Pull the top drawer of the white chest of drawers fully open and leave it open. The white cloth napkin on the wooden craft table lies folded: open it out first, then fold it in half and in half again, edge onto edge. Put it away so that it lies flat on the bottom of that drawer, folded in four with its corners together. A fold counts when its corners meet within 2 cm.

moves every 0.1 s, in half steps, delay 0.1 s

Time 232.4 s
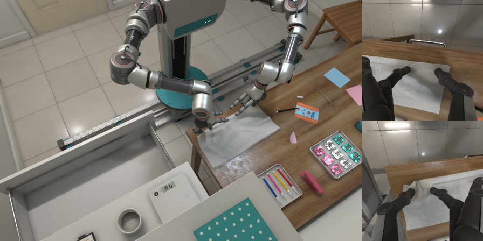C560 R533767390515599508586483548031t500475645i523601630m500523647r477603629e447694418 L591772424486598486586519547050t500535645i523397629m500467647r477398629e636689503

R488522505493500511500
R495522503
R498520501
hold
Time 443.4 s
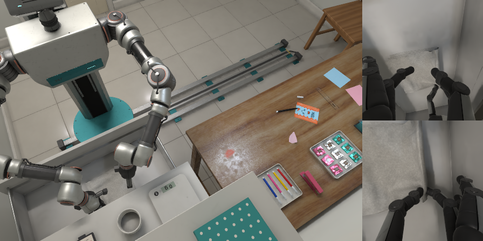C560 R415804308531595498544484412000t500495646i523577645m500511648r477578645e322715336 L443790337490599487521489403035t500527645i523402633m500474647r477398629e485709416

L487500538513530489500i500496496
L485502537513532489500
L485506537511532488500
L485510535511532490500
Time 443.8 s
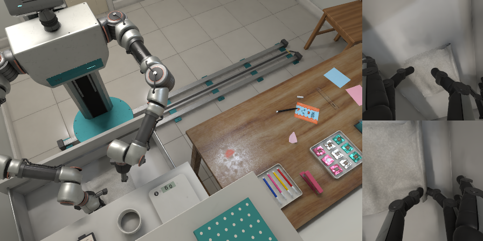C560 R415804308531595498544484412000t500495646i523577645m500511648r477578645e323715336 L440790346497600497497497400035t500527645i523401633m500474647r477398629e483707415

L486512534510534494500
L486514532509534496500i500496496
L488518532507532496500
L488520532507532496500
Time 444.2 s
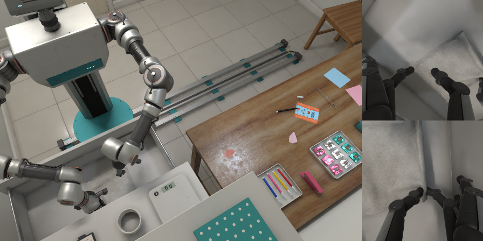C560 R415804308531595498544484412000t500495646i523577645m500511648r477578645e323715336 L437793353502600504472504404035t500527645i523402633m500474647r477398629e482706415

L486520532509534496500
L487520528509532496500i500496496e487498493
L487518526507528498500e489496493
L490514522505524497500e495506497
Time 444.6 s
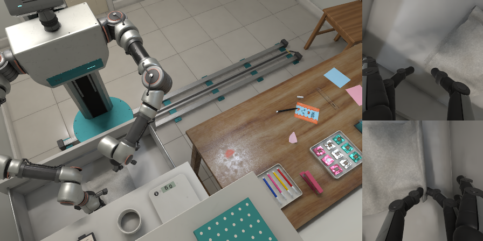C560 R415804308531595498544484412000t500495646i523577645m500511648r477578645e323715336 L435798360506599509449511414035t500527645i523402633m500474647r477398629e480707413

L493512521505520497500e495506497
R500500500 L494510517504518499500i500494494
L495508513502514499500
L496506509502508499500i500496496
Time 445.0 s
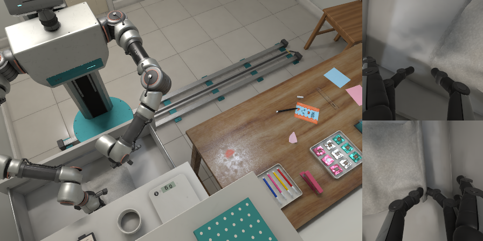C560 R415803308531595498544483412000t500495646i523577645m500511648r477578645e323715336 L433800364509599511437514423035t500527645i523402633m500474647r477398629e479707413

Li500496496
hold
Li500496496
hold
L492510500
L479524503
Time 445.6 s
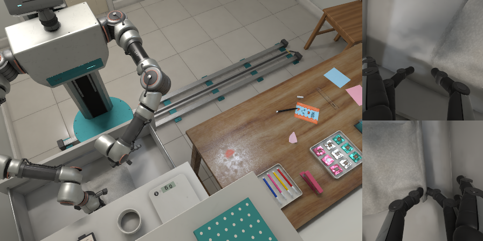C560 R415803308531595498544484412000t500495646i523577645m500511648r477578645e323715336 L433801365510599511436515425035t500527645i523402633m500474647r477398629e479708413

L474530504i500496496
L477528502
L483524504
L491518502
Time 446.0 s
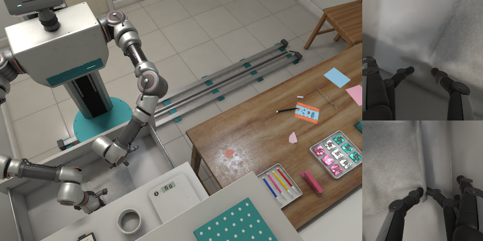C560 R415804308531595498544484412000t500495646i523577645m500511648r477578645e323715336 L428806365510599511436515425035t500527645i523402633m500474647r477398629e475712411

L498510500i500494494
L500504500
hold
Li500496496
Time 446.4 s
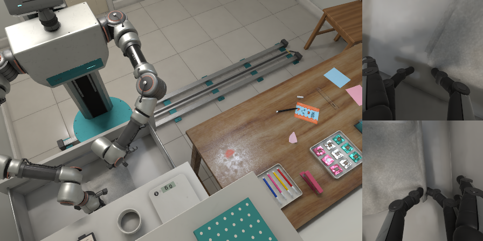C560 R415803308531595498544484412000t500495646i523577645m500511648r477578645e323715336 L427809366510599511436515425035t500527645i523402633m500474647r477398629e474713410

hold
L500502500
L500506502
L500508502
L500508502i500496496
L500506502
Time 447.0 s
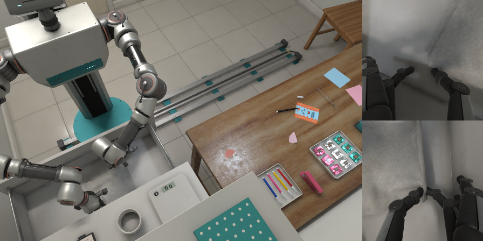C560 R415803308531595498544484412000t500495646i523577645m500511648r477578645e323715336 L427810366510599511436515425035t500527645i523402633m500474647r477398629e474714410

hold
hold
L504504501i500496496
L508502502t500501501
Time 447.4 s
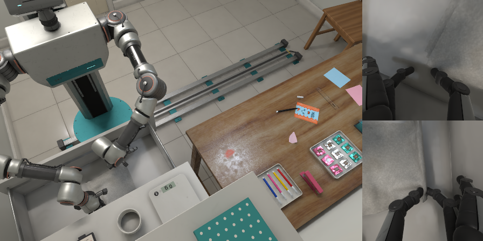C560 R415803308531595498544483412000t500495646i523577645m500511648r477578645e323715336 L426810366510599511436514425034t500526645i523402633m500474647r477398629e474714411

L513502499
L515502498
L515502498i500496496
L515502498
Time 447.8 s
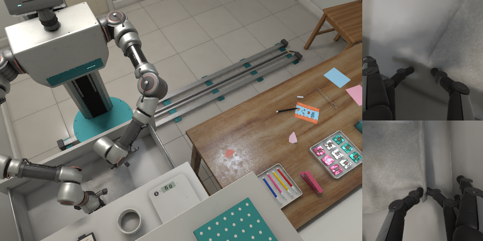C560 R415803308531595498544483412000t500495646i523577645m500511648r477578645e323715336 L429810366510599511436514425035t500527645i523402633m500474647r477398629e475714411

L515502498t500502500
L513502497
L509502498i500496496
hold
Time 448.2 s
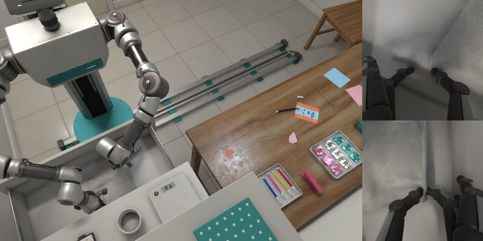C560 R415803308531595498544483412000t500495646i523577645m500511648r477578645e323715336 L431810365510599511436515425035t500527645i523402633m500474647r477398629e477714412

hold
L502494500
L502488500
Lt500500501i500496496
L500496500t500499500
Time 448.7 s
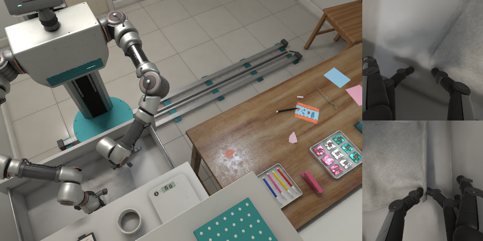C560 R415804308531595498544484412000t500495646i523577645m500511648r477578645e323715336 L432809365510599511436515425036t500528645i523403634m500474647r477398629e477713412

hold
hold
L500500498500510502500t500502500m500497500
L501498496499520504500t500504500i500496497m500496500
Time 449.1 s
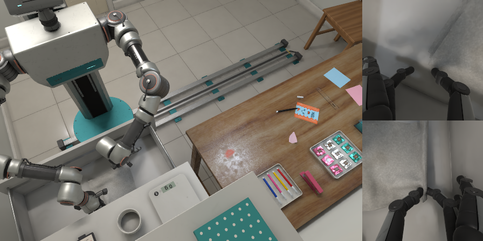C560 R415803308531595498544484412000t500495646i523577645m500511648r477578645e323715336 L432808365510599511436515425036t500528645i523403634m500474647r477398629e477713412

L503498495499528504500
L504498493499532504500
L504498493501532504500i500496496
L504498493501534504500
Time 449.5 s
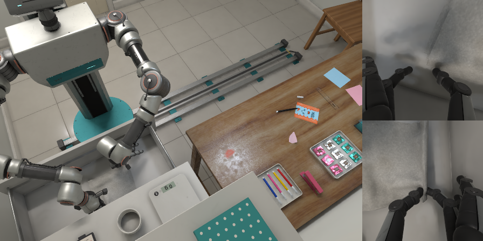C560 R415803308531595498544484412000t500495646i523577645m500511648r477578645e323715336 L432808364509599509422512439042t500531645i523401632m500471647r477398629e478713413

L503496495499534506500i500496497
L503496495499534506500
L504496493499534504500
L504498493499534504500
